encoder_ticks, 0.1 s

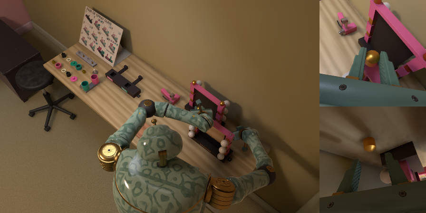R joints 59 41 -74 66 95 -38 -16, 621 -248 55, 50 41 -76, -64 77 0, 44. L joints 91 -3 -97 85 80 -129 -26, 557 -27 286, 77 31 -57, 37 -93 0, 24. Torso joints 368. Base. Camera -410 -199 1641, 54 23 -81, 34 -94 -3
2716,2510,1201,2800,3128,1619,1866,44,3086,2011,946,3019,2962,579,1755,24,368,0,0,2048

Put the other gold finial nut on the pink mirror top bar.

2703,2512,1200,2808,3087,1666,1905,44,3086,2011,946,3019,2962,579,1755,0,368,0,0,2048
